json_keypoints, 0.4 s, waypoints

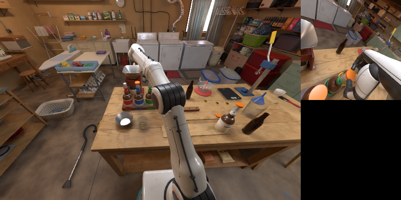R 781 114 298, 0 1 -100, 60 -80 -1, 23, tips 24 35 154, 24 95 156, 9 64 89, -15 61 79, -31 59 72. Base. Camera 26 153 747, 75 -4 -66, -5 -100 0
{"arm": {"points": [781.3, 112.5, 417.7, 768.5, 131.0, 297.8, 794.5, 96.2, 297.5], "thumb": [23.7, 35.0, 154.4], "index": [24.0, 95.1, 156.4], "middle": [9.2, 64.3, 88.8], "ring": [-14.7, 61.1, 79.5], "little": [-31.1, 59.3, 72.3]}, "base": [0.0, 0.0, 0.000]}

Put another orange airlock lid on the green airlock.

{"arm": {"points": [783.2, 113.7, 412.7, 773.8, 124.9, 292.8, 790.7, 102.4, 292.7], "thumb": [24.9, 40.1, 153.2], "index": [24.9, 90.4, 154.9], "middle": [9.2, 64.4, 88.7], "ring": [-15.0, 61.7, 79.0], "little": [-30.4, 59.2, 72.3]}}
